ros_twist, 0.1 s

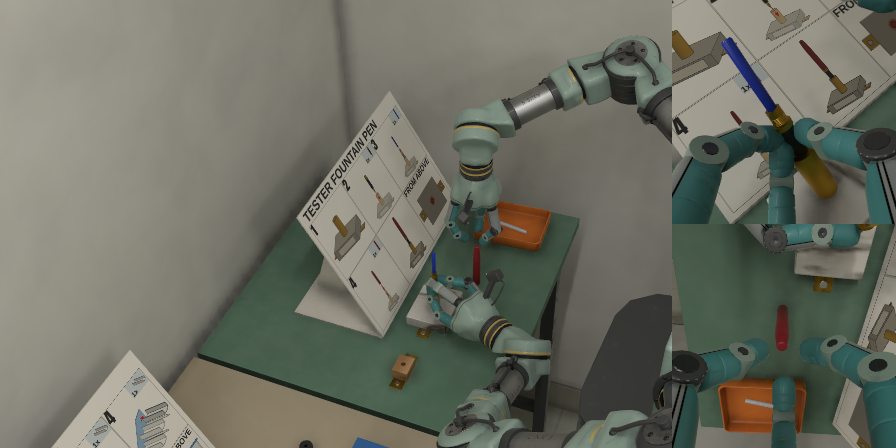R 531 -295 958, 0 0 -100, 94 -35 0, 27, tips 0 -21 147, 18 11 147, -19 11 147. L 568 -186 903, 92 -38 0, -38 -92 0, 4, tips 0 16 145, 5 -5 144, -4 -4 142. Base. Camera 15 921 2166, 42 -62 -66, -86 -49 -9

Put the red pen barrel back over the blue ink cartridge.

right_twist: {linear: {x: -0.003, y: -0.001, z: -0.004}, angular: {x: 0.00, y: 0.00, z: 0.00}}
right_gripper: {position: 0.027}
right_thumb: {thumb_x: 0.000, thumb_y: 0.000, thumb_z: 0.000}
right_index: {index_x: 0.000, index_y: 0.000, index_z: 0.000}
right_middle: {middle_x: 0.000, middle_y: 0.000, middle_z: 0.000}
left_twist: {linear: {x: 0.000, y: 0.000, z: 0.000}, angular: {x: 0.00, y: 0.00, z: 0.00}}
left_gripper: {position: 0.026}
left_thumb: {thumb_x: 0.000, thumb_y: 0.000, thumb_z: 0.000}
left_index: {index_x: 0.000, index_y: 0.000, index_z: 0.000}
left_middle: {middle_x: 0.000, middle_y: 0.000, middle_z: 0.000}
cmd_vel: {linear: {x: 0.000, y: 0.000}, angular: {z: 0.00}}
